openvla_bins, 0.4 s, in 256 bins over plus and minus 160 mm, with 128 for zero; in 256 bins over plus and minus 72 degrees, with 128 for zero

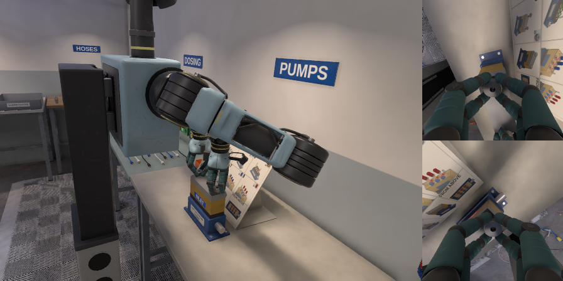R 21 157 870, -6 94 32, -24 30 -92, 3, tips 19 -9 131, 19 10 131, -19 11 131, -19 -9 131. L -46 116 982, -5 94 33, 96 -3 26, 5, tips 18 11 130, 19 -10 131, -19 -11 131, -19 12 131. Base. Camera 1410, 5 -94 -32

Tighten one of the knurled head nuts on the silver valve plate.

128 128 128 124 190 149 5 128 127 128 128 128 128 128 128 128 128 128 128 128 128 128 124 201 153 0 128 123 126 128 135 124 128 135 124 128 121 124 128 128 128
